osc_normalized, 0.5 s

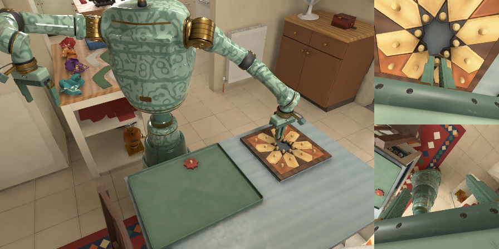R 423 -249 1200, 1 0 -100, 0 -100 0, 110. L 49 618 869, 0 0 -100, 66 -75 0, 11. Base. Camera 998 463 1670, -74 -23 -63, -26 96 -5

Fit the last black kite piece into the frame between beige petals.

[0.000, 0.000, 0.000, 0.000, 0.000, 0.000, -1.00, -0.023, 0.017, -0.022, 0.000, 0.000, 0.000, 1.00, 0.000, 0.000, 0.000]
